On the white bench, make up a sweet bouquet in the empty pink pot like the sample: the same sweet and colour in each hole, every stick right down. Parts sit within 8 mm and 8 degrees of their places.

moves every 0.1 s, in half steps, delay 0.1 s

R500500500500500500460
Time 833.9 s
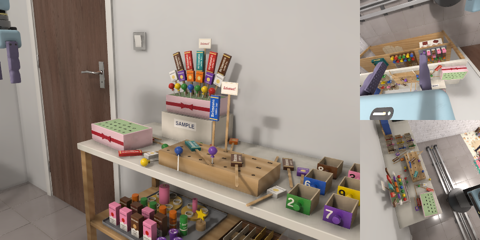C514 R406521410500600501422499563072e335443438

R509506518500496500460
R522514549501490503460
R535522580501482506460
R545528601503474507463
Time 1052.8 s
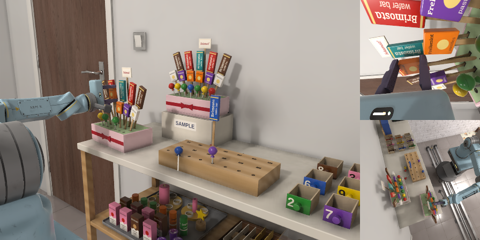C514 R441556540571501571505600493041e368548431

hold
R498506499
R498514499
R498518499
R500518500
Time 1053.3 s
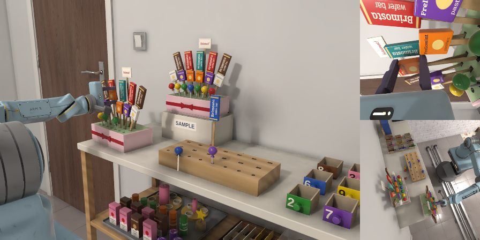C514 R441558539571501570505600493041e368550431

R501526498
R501536498
R501538498
R501534498
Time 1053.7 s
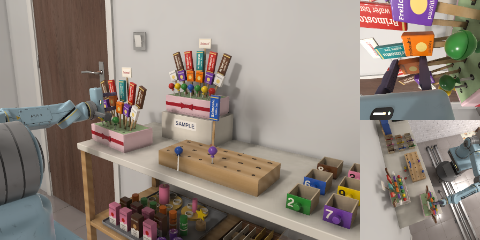C514 R441565539571501570505600493041e368555430

R500522500
R500512500
hold
hold
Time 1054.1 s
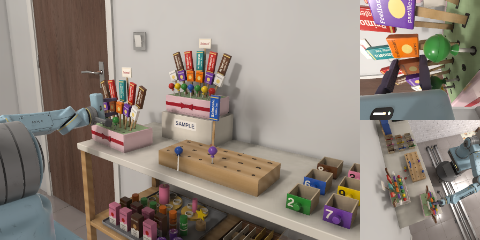C514 R442568539571501570505600494041e369558430

R500502500500498500510
R500502500500498500508
hold
R500498500
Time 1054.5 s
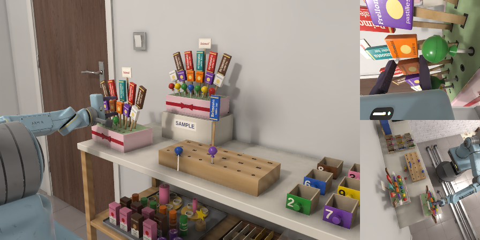C514 R442568539570501571505600494049e369559430

hold
R497502498
R495506494
R486506485
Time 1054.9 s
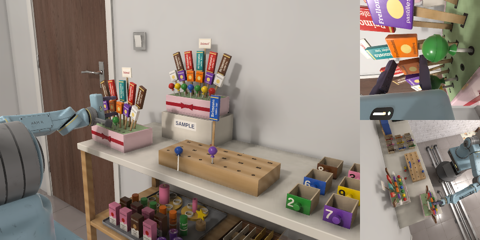C514 R441569538570501571505600494049e368559429

R477502477
R468500469
R467496463497500501500
R475480454484496502500
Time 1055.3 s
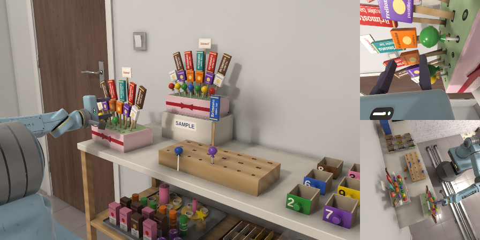C514 R435569532570501571505600493049e361559423

R490464447468492505500
R516466448455488506500
R539480454449486504484
R558488454446482502500
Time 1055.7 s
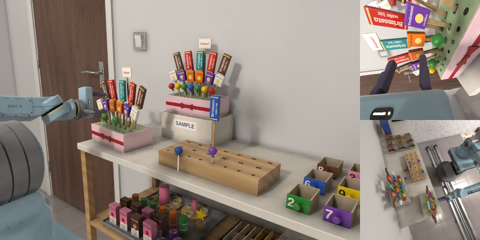C514 R437563521564525573505593464049e357532419

R567488451444478503500e559348513
R576492448446474505500e578356517
R585494442446468505500e597364517
R593496438446464505500e613378519
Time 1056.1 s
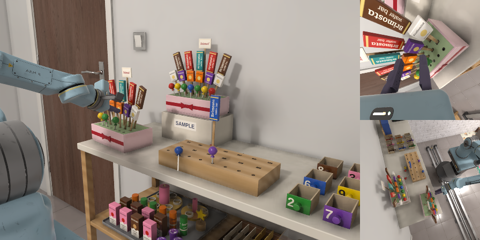C514 R454561508545559567516568429033e373501422

R594498436451462505500e613404519
R593502438454460503500
R597508435452458503500
R600514435452456503500e611472529
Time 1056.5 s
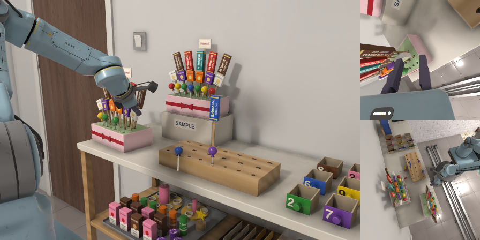C514 R474562495524581553539542418033e397485427

R594516436452456503500e601492532
R592518432448456506500e599506536
R589520433445458506500
R580526439449460507500
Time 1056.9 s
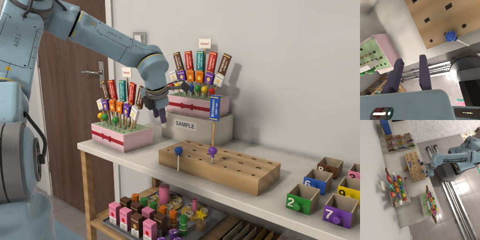C514 R491565482509596528562517423033e418485434

R565534450456466509500
R545540465466474508500
R526544484476484508500
R511538495487492505500
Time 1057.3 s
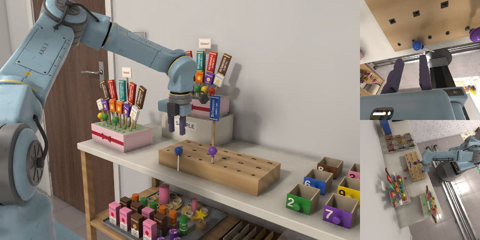C514 R502573474499600503576502435033e433493440

R503520499
hold
R500500500
hold
R500510500
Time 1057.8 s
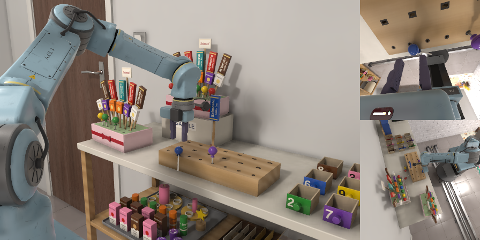C514 R502576474499600501577502436033e434495441

R500536500499500502500
R499552502
R499542502
R498526499
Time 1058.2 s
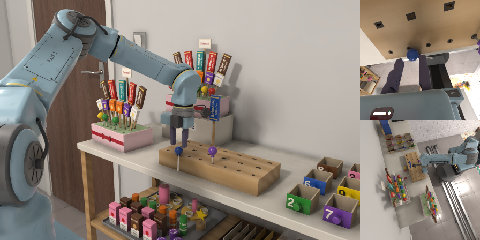C514 R502583474498600500577502436033e435500444

R500514500
R500508500
hold
hold
